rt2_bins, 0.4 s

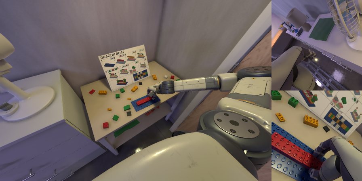R 445 -362 32, 0 0 -100, 100 -4 0, 26, tips 15 25 124, 23 66 125, 6 66 125, -11 43 56, -22 42 51. L 322 242 522, -5 4 -100, -45 -89 -2, 96, tips 15 12 123, 21 -106 124, 4 -106 125, -13 -107 122, -28 -104 102. Base. Head -29 48. Camera 118 -38 600, 58 -33 -74, -49 -87 0

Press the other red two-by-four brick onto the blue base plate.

0 127 128 123 128 128 128 226 128 136 123 128 124 126 128 123 125 128 128 128 128 128 128 128 128 128 128 128 128 0 128 128 128 128 128 128 128 128 128 128 128 128 128 128 128 128 128 128 128 128
